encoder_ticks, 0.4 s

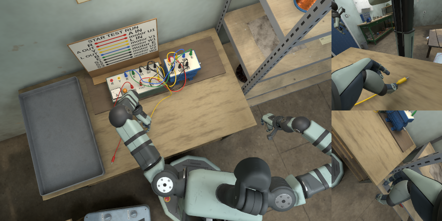R joints 118 65 54 127 58 6 -62, 383 -257 971, -28 -17 -94, 81 49 -33, 17, tips 13 18 104, 13 60 105, 5 36 63, -8 34 56. L joints 108 43 13 84 34 -65 -141, 311 362 895, -53 12 -84, 17 98 4, 17, tips 13 -18 104, 13 -60 105, 5 -37 63, -8 -34 55. Torso joints 813. Base. Camera 96 211 2268, 24 3 -97, 11 -99 0
3386,2783,2658,3495,2710,2112,1337,17,13,18,104,13,60,105,5,36,63,-8,34,56,3280,2542,2193,3005,2430,1314,446,17,13,-18,104,13,-60,105,5,-37,63,-8,-34,55,813,0,0,2048

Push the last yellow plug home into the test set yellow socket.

3387,2784,2658,3497,2711,2112,1338,17,13,18,104,12,60,105,6,36,63,-8,33,56,3098,2441,2204,2855,2392,1197,470,18,13,-18,104,13,-60,105,5,-37,63,-8,-34,55,813,0,0,2048
